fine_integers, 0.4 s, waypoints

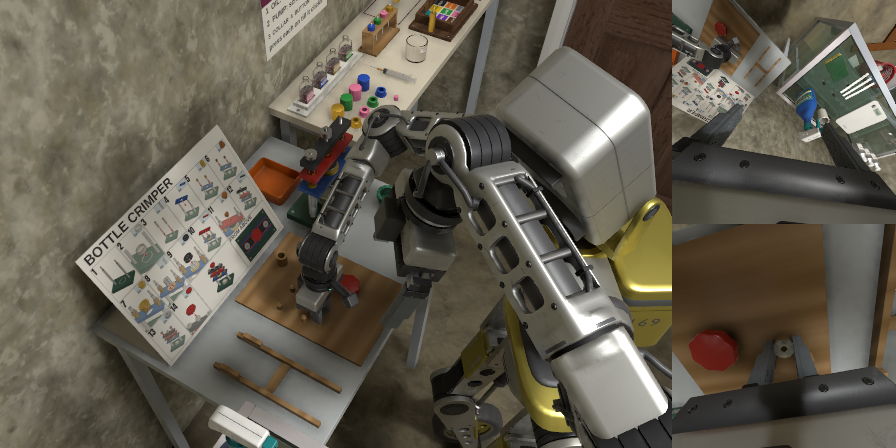R 403 -162 802, 0 1 -100, 51 86 0, 25. L 316 119 1349, 29 -1 -96, 0 100 -1, 110. Base. Camera 386 533 1953, -1 -63 -78, -100 3 0
40311,-16154,80242,-8372,-30223,-77,2510,31610,11936,134908,-78,28448,-85,11000,0,0,0

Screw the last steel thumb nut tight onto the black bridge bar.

39182,-18814,85865,-5594,-30941,-119,1581,31628,11954,134897,-78,28448,-85,11000,-4,8,1
